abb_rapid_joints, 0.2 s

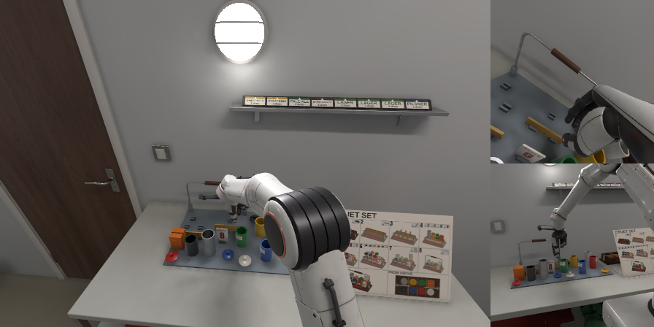R joints -26 33 90 -51 32 53, 740 267 115, 5 -2 -100, 100 -4 5, 20, tips 21 46 177, 33 87 178, 9 87 178, -14 58 94, -30 56 84. Torso joints 572. Base. Camera 33 166 785, 87 7 -49, 8 -100 0
MoveAbsJ [-25.6,32.6,90.2,-50.8,31.9,52.5], vmax, fine, tool0;
g_MoveTo 20.1;
Set_thumb [21.1,45.6,177.0];
Set_index [33.3,87.3,178.0];
Set_middle [8.7,86.8,177.8];
Set_ring [-13.9,57.5,93.8];
Set_little [-30.2,55.7,84.2];
Set_torso [571.9];
Set_base [0.0,0.0,0.0];

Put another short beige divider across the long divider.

MoveAbsJ [-25.8,34.0,90.2,-49.6,29.0,52.6], vmax, fine, tool0;
g_MoveTo 20.0;
Set_thumb [21.1,45.7,177.0];
Set_index [33.3,86.5,178.0];
Set_middle [8.6,86.8,177.7];
Set_ring [-14.0,57.6,93.3];
Set_little [-30.0,56.1,83.7];
Set_base [0.2,-0.1,0.0];
